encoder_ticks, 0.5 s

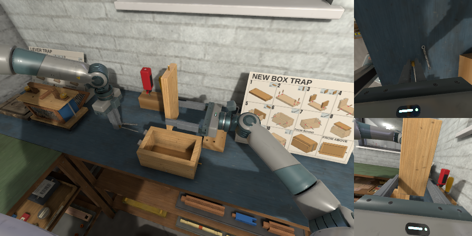R joints 45 38 -51 103 134 -43 -71, 585 3 197, 0 100 0, 100 0 -1, 94. L joints 107 46 -124 108 -85 66 -34, 582 285 52, -1 0 -100, 100 -2 -1, 12. Torso joints 711. Base. Camera 141 -166 636, 67 24 -70, 30 -95 -4
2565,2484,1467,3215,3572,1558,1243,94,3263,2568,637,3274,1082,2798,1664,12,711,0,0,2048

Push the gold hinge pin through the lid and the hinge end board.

2564,2478,1469,3200,3576,1550,1237,84,3256,2562,638,3259,1086,2797,1655,0,711,-86,2,2048
